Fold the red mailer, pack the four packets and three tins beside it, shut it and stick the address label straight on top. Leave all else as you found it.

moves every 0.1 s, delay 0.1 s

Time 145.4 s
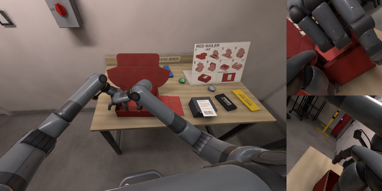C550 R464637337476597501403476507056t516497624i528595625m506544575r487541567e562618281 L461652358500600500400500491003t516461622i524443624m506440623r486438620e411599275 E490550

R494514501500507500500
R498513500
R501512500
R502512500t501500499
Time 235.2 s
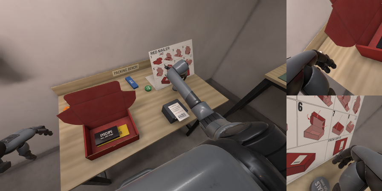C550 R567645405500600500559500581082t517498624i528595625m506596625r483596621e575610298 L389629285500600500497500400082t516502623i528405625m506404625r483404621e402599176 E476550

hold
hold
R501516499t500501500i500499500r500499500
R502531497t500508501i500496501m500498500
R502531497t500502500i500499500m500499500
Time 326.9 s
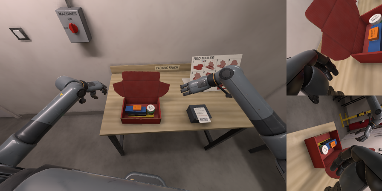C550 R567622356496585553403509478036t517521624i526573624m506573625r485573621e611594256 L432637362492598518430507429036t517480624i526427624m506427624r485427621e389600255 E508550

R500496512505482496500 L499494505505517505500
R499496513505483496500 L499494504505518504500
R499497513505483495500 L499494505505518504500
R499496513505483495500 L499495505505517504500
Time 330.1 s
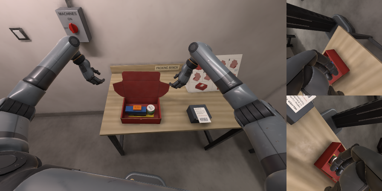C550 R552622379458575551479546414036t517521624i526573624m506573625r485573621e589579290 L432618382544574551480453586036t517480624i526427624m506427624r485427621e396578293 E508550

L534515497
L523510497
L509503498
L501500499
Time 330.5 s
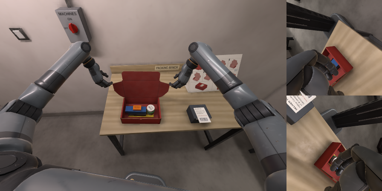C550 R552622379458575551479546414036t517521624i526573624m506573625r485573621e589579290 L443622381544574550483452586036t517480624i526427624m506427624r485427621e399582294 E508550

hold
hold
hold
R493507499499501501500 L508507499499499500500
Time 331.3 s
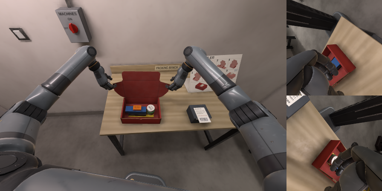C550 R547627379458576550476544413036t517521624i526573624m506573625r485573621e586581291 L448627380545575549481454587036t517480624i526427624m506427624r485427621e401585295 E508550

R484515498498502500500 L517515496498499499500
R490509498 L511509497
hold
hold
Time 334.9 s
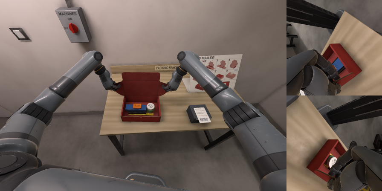C550 R540633378459577548474541412001t517537622i524555624m506555624r487553621e583583292 L455633378544576547479457588001t517462623i524444625m506445625r487449621e404588295 E508550

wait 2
R500499498499503500500 L500499498498497500500
R500499496496507501500 L501499495495492500500
R499498495493510501500 L501499494493489500500
R499498494493510501500 L501499493492488500500
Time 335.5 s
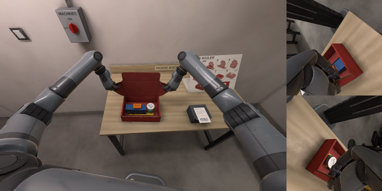C550 R540633377461579547468537413001t517537622i524554624m506555624r487553621e583584291 L455633377541579546473462588001t517462623i524445625m506446624r487449621e404588295 E508550

R498499494493510501500i500494498 L502499493492489499500
R498499493493510502500i500495498r500496498 L502499493492489498500t502490497i500505498r500504498
R498499494493510502500 L502499494493489498500i500504498
R498499494493510502500i500496499 L503499494493490498500
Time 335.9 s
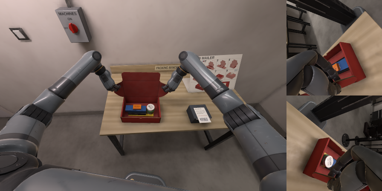C550 R540633374466583544455526415001t517537623i524553623m506555623r487553621e583585290 L455633374535583543458473587000t517463623i524447624m506446624r487448621e404589294 E508550

R497499494493511503500i500497499r500496498 L503499494493490497500i500503499
R497499495493511503500t502510497 L503499494493490497500
R496499495494510504500 L504500494494489496500
R496499495494510504500i500498499r500496498 L504500495494489496500i500502499
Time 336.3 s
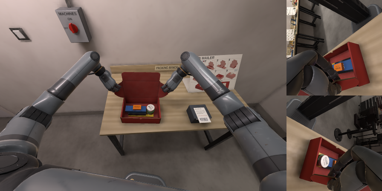C550 R539633372470587540441516421000t517536623i524552623m506554623r487554621e584587289 L456633372532587539445483582000t517464623i524448624m506447624r487448621e404590293 E508550

R496499494494510504500e506504495 L504500494494490496500e496501495
R495499495494510505500m500498499 L504500495494490496500
R495499496495510505500 L504500495494490495500
R495499496495511505500i500497499 L505500495494490494500
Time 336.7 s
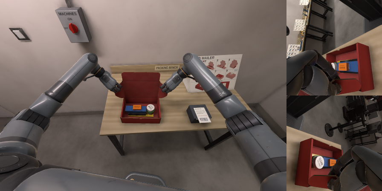C550 R537633370470588537431507428000t517537623i524552623m506554623r487554621e586589287 L458633370531588536433492574000t517463623i524447624m506447624r487448621e402591291 E508550

R495499496495511505500 L504500496495490495500
R495499496495510506500 L504500496496490495500
R495500496496510506500 L505500496496490494500
R495499496496510506500 L505500496496490493500
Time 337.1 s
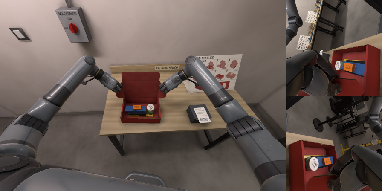C550 R535633368469588535419495441000t517537623i524552623m506554623r487554621e587592284 L460633368532588534422505562000t517463623i524447624m506447624r487448621e401593287 E508550

R495499496496510507500m500498499 L505500496496489493500
R495500497497510507500 L506501496496490493500r500505498
R495500497498510507500 L506501497497490493500
R495500497498511507500 L506501497497490493500
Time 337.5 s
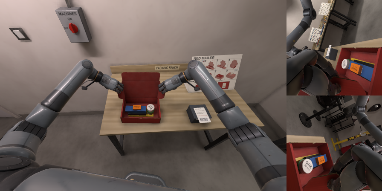C550 R533633367466587535413485453000t517537623i524552623m506554623r487555621e588596280 L462633367535587534415515550000t517462623i524447624m506447624r487448621e400597283 E508550

R495500498498511507500 L505501497498490493500
R494500498498510507500t501509498 L505501497498490493500
R494500498499510508500 L506501498498489493500
R494500498499510508500r500494497 L506501498499490493500
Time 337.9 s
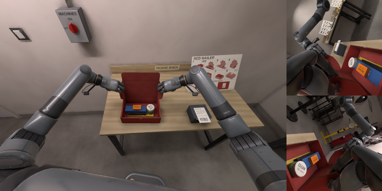C550 R530633366463585538409474469000t517537623i524552624m506554623r487555621e589601274 L465633366539585537410526534000t517462623i524446624m506447624r487448621e399600277 E508550

R494500499499510507500i500497499 L506501498499490493500
R494500500500511507500m500497498 L506501499500490492500
R494500500501511508500 L507501499500490492500r500506497
R495500499501510508500 L507501498500490492500
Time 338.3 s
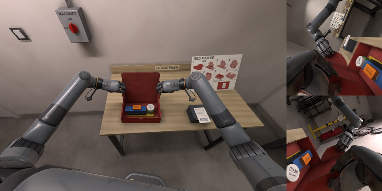C550 R528633366461582542408465482000t517538623i524553624m506554623r487555621e589607268 L467633365541581541409535522000t517462623i524446624m506447624r487448621e399604271 E508550

R496500499501508506500 L505501499501492494500
Rt501508497 L503501499
L501501500500499499500
hold
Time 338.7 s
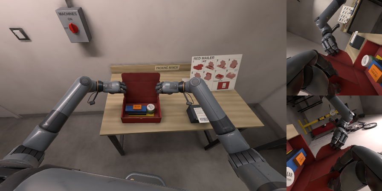C550 R526633366459578547410458492000t517537623i524553624m506555623r487556621e588610263 L469633365542578546410542512000t517462623i524445624m506447624r487448621e400607266 E508550

hold
R500504491504499501500 L497505492504506500500
R501509483508499501500 L495510483507512500500
R501512479509499500500 L496513480509509500500
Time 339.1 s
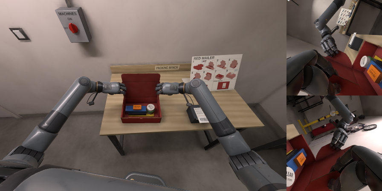C550 R526634363458576550410458489000t517537623i524553624m506554623r487555621e588611261 L468634363545576547411541518000t517462623i524445624m506447624r487448621e400607265 E508550

R501513480509500500500 L499515481509504500500
R500515482509500501500 L500517482508501500500
R500517484509500501500t503509498i500497499r500495498 L501518483508500499500
R500518484508500500500 L501520485508500499500
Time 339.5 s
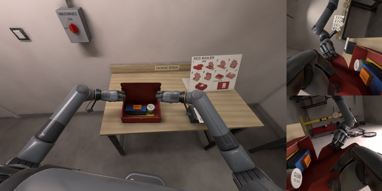C550 R526639356458568560410460483000t516537623i524553624m506554623r487555621e589616250 L468639355547570554412537529000t516462623i524445624m506447624r487448621e400610257 E508550

R501519485508500500500 L500521486508500500500
R500520487508500501500 L500521488509500500500t503492498
R500520489508500501500 L500522489509501500500
R501521490508500500500t504510497 L501522491508501500500
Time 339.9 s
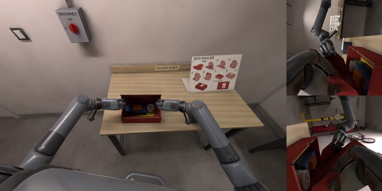C550 R526645351458561568410462478001t516536623i524553624m506554623r487555621e587619240 L468646350547563562412534533000t516462623i524445624m506447624r487448621e402613247 E508550

R501520492508500500500 L501521492507500500500
R500513495t504511497m500497499 L500514496505500499500
R500505499501500501500 L500506499
Lt504491497r500505497
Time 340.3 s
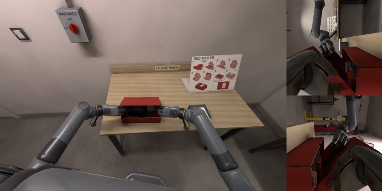C550 R526653347458553574410465474001t516536623i524553624m506554623r487555621e585622235 L468653347547555569412530537000t516463623i524445624m506447624r487449621e405616241 E508550

L500502501499500500500
Rt503508498r500496498
Rt501503500i500499500m500499500r500499499 Lr500504498
Rt500499500i500501500m500501500r500501500
Rt500499500i500501500m500502500r500501500
Rt500498500i500502500m500502500r500502500
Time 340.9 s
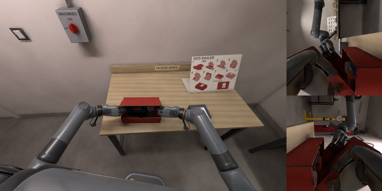C550 R526653347458553574410465474002t516535624i524553624m506555623r487556621e584622235 L468653347547555569412530536000t517463623i524445624m506447624r487448620e405616241 E508550

Rt500498500i500503500m500503500r500502500
Rt500495499i501508500m500506500r499506500
Rt501489499i501513500m500512501r499510500
Rt501482499i502517501m500516501r499513500
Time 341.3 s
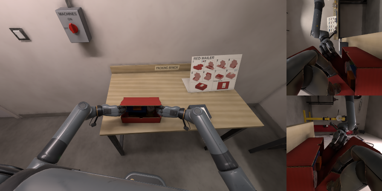C550 R526653347458553574410465474010t516532624i524557624m506558623r486559621e584622235 L468653347547555569412530536000t517463623i524445624m506447624r487448620e405616241 E508550

Rt501479499i502518501m500517501r499516500
Rt500482500i502518500m500518500r498518500
Rt500485500i502518499m500519500r498519500
Rt500486501i502518500m500518500r498518500
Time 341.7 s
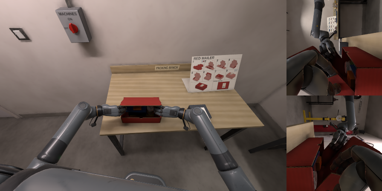C550 R526653347458553574410465474053t517510623i526579625m506579625r485578621e584622235 L468653347547555569412530536000t517463623i524445624m506447624r487448620e405616241 E508550

Ri501512500r499512500
Rt500495500
Rr500502500
hold
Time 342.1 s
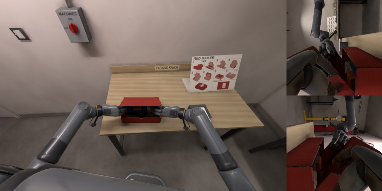C550 R526653347458553574410465474084t517496624i528597625m506597625r483596621e584622235 L468653347547555569412530536000t517463623i524445624m506447624r487448620e405616241 E508550

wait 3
R500499498
R501494487
R504490476
R510489472
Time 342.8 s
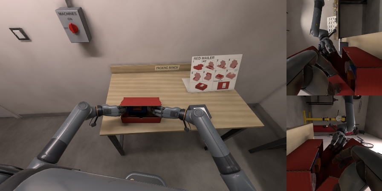C550 R527651343458553574410465474084t517496623i528597625m506597625r483597621e585621232 L468653346547555569412530537000t517462623i524445624m506447624r487448620e406616241 E508550

R517490475
R530493481
R539496488499500500500
R533492498496503501500e515491494
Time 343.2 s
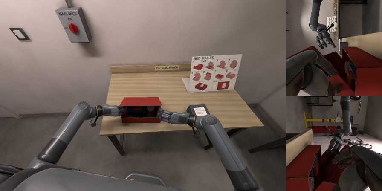C550 R537647333458553574410465475084t517496623i528597625m506597625r483597621e590619221 L468653347547555569412530537000t517463623i524445624m506447624r487448620e406616241 E508550

R520486506491506503500
R508479513488509503500
R500476517486510503500
R496474519485511504500
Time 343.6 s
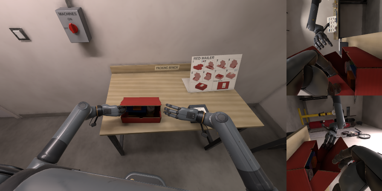C550 R544640336464562569409459489084t517496623i528597625m506597625r483597621e595616220 L468653347547555569412530536000t517463623i524445624m506447624r487448620e405616241 E508550

R496474520485511504500
R496474519485511504500
R497474519485512504500
R496474519485512504500
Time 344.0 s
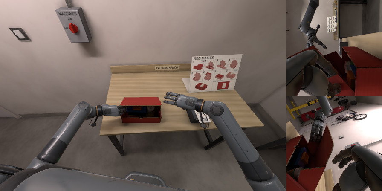C550 R543630344470575559412454514084t517496623i528597625m506597625r483597621e599614228 L468653347547555569412530536000t517463623i524445624m506447624r487448620e405616241 E508550

R496474519485511504500
R496475519485511504500
R495476519485511503500
R489479517485512502500
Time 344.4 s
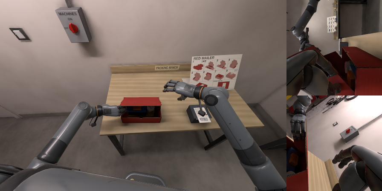C550 R542619351474586545419456539084t517496623i528597625m506597625r483597621e599612240 L468653347547555569412530536000t517463623i524445624m506447624r487448620e405616241 E508550

R480483514485512502500
R466491511486512499500e478503532
R454497507487512496500e471505533
R446500505488513495500e466503534
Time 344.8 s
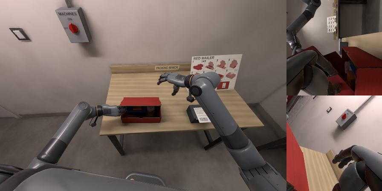C550 R533614356480593531427465559084t517496623i528597625m506597625r483597621e594612254 L468653347547555569412530536000t517463623i524445624m506447624r487448620e405616241 E508550

R444502504488513494500e463499535
R443503504488512494500e459495536
R443503504488512495500
R442503503488512495500e460484537
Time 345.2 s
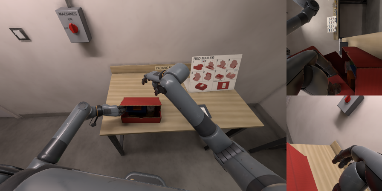C550 R507615358493599513439485578084t517496623i528597625m506597625r483597621e578611269 L468653347547555569412530536000t517463623i524445624m506447624r487448620e405616241 E508550

R447503503488511495500e470474538
R468501502493507497500e485480525
R490500501498503499500
hold
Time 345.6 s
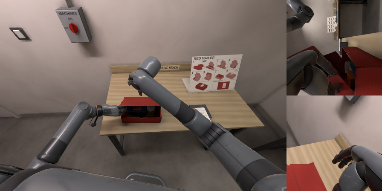C550 R490615359500600500450500587084t517496623i528597625m506597625r483597621e566603284 L468653346547555569412530536000t517462623i524445624m506447624r487448620e406616241 E508550

hold
hold
Lt504491498i500505498r500503498
R499501501
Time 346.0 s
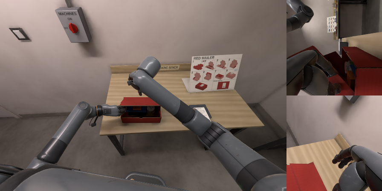C550 R490615359500600500450500587084t517496623i528597625m506597625r483597621e565602284 L468653347547555569412530536000t517462623i524445624m506447624r487448620e405616241 E508550

hold
hold
R500500501
hold
hold
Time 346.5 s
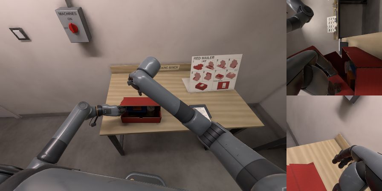C550 R490616359500600500450500587084t517496623i528597625m506597625r483597621e565602284 L468653347547555569412530536000t517462623i524445624m506447624r487448620e405616241 E508550

R501501500e504498500 Lt502496499i500503499m500501499r500501499
R502501499e508497501 Lt500501500i500501500m500501500r500501500
R502501499 Li500499500m500499500r500499500
Lt500502500i500498500m500498500r500499500
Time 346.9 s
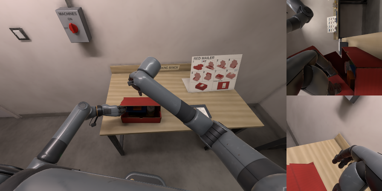C550 R490616359500600500450500587084t517496623i528597625m506597625r483597621e566602284 L468653347547555569412530536002t517463623i524444625m506446624r487447620e405616241 E508550

Lt500502500i500497500m500497500r500498500
L500499499t500502500i500497500m500497500r500497500
L500494488t501508500i501492500m500490500r499491500e494494489
L498489476t501512500i501490500m500488500r499491500
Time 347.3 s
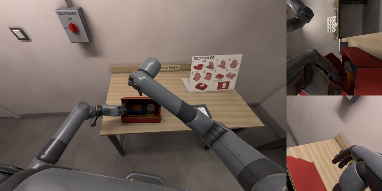C550 R490616358500600500450500587084t517496623i528597625m506597625r483597621e567602284 L468653346547555569412530536009t517467623i525441624m506443624r487444620e406616241 E508550

L494488471t500512499r499489501
L487490473t500504500
L473494480t499499500i500498500r500495500
L461498487499500500500r500498500
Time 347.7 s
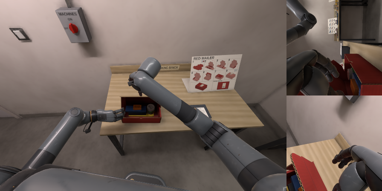C550 R490616359500600500450500587084t517497624i528597625m506597625r483597621e567602284 L463648335547556569412530536030t517478623i525432624m506432624r486432621e402612230 E508550

L461502492496500499500
L469506496492499499500
R501500500 L479509500487498499500
L487510503483497499500
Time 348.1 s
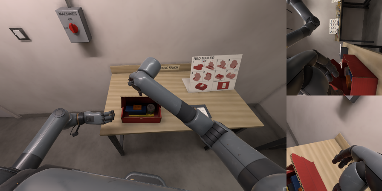C550 R490616359500600500450500587084t517497623i528597625m506597625r483597621e567602284 L448650331547561564412534532028t516476623i526431624m506431624r485431621e399608226 E508550

L490511504482496499500
L490512504482496499500
L491512503482497499500e491495516
L490512504482497499500e491495517
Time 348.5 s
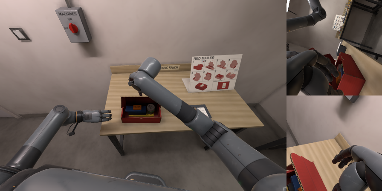C550 R490616358500600500450500587084t517497623i528597625m506597625r483597621e567602284 L443655332545575548411542518028t516476623i526431624m506431624r485431621e395607231 E508550

L490512504483496498500e494496517
L490512504483496498500
L490512503482497499500
L490512504482497499500
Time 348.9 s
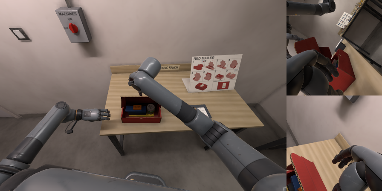C550 R490616358500600500450500587084t517497623i528597625m506597625r483597621e567602284 L439661333546584529412547501028t516476623i526431624m506431624r485431621e393605239 E508550

L490512504482497499500
L491512504484497499500
L495507502490498500500
L498502501
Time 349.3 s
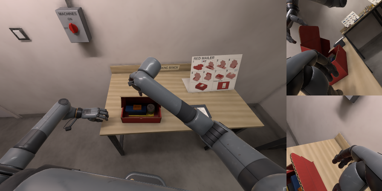C550 R490616358500600500450500587084t517496623i528597625m506597625r483597621e567602284 L435667334546588509413547486028t516476623i526431624m506431624r485431621e393604248 E508550

hold
hold
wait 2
L501500500
R500499499
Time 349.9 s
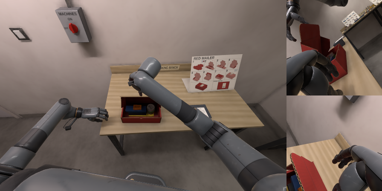C550 R490616358500600500450500587084t517497623i528597625m506597625r483597621e567602284 L435667334546588508413547485028t516476623i526431624m506431624r485431621e393604249 E508550

hold
hold
hold
Lt505498501i500496501m500499501
Lt528485498i502476500m500486504r500495501
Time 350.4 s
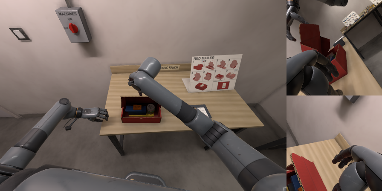C550 R490616358500600500450500587084t517497623i528597625m506597625r483597621e567602284 L435667334546588508413547485028t517476623i526431624m506431624r485431621e393604249 E508550

Lt547466486i505449490m500461503r498480503
Lt546449469i506443480m500432487r496452495
Lt520442458i505457477m500436476r494441483
Lt495453464i503476481m500459476r495454479
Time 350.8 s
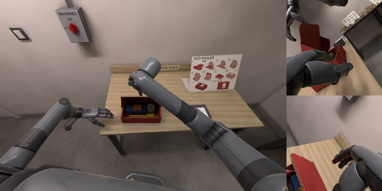C550 R490616358500600500450500587084t517497623i528597625m506597625r483597621e567602284 L435667334546588508413547485042t565445611i530383617m506390627r483407624e393604249 E508550

Lt486473480i501489489
Lt491490493i501494494m500494494r499490491
Lt494496498m500497497r499493493
L510504500i500499499
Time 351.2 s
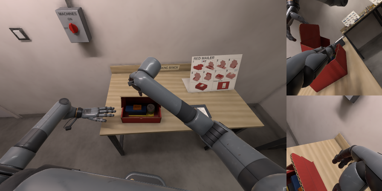C550 R490616358500600500450500587084t517497623i528597625m506597625r483597621e567602284 L435667334546588508413547485029t562399575i533358597m506349603r479361602e393604249 E508550

R501500499 L526511499500499499500t497498499
L538515499r500499499
R501500499 L541516500
L532515503
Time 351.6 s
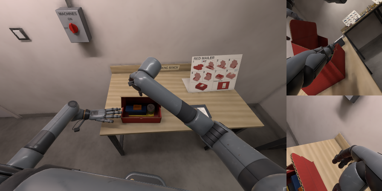C550 R491616358500600500450500587084t517497624i528597625m506597625r483597621e567602284 L447672334547588508413547484028t558397574i533357597m506347601r478356597e396608249 E508550

R500500499500499500500 L517513509
L505513511
L500514507
R500503495 L500515503
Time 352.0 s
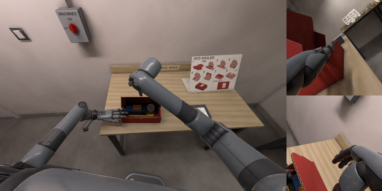C550 R490616358500600500449500586084t517497624i528597625m506597625r483597621e567602284 L454677337547588508413547484028t558397574i533357596m506347601r478356597e401612253 E508550

R500509488 L500515500
R500514482t501499500 L500514499e502501505
R501518481 Lm500500499
R500521485 Lm500502502r501504505
